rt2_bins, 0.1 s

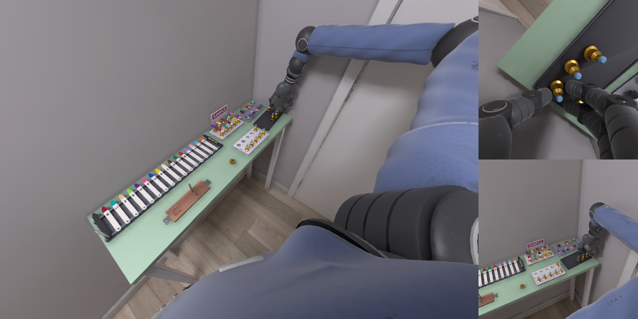R 786 -594 39, 20 6 -98, 33 94 12, 17, tips 0 -21 177, 15 19 179, -15 19 178. Base. Camera 125 -41 572, 58 -27 -77, -42 -91 0

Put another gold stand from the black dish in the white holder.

0 128 128 128 128 128 128 229 128 131 128 128 125 127 128 127 128 128 128 128
